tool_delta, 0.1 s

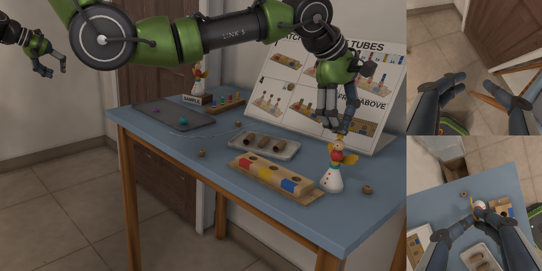R 282 246 640, 19 97 -16, -86 9 -50, 0, tips 0 -5 145, 12 7 146, -12 6 145. L -516 275 1207, 20 81 55, 97 -25 2, 30, tips 0 24 146, 12 -23 146, -12 -23 147. Base. Camera 1185, 1 39 92, 100 -2 0

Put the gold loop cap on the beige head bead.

R499500503500500500501t500502499i500495498m500500500 L500500500500500500501t500500500i500500500m500500499 B500500500
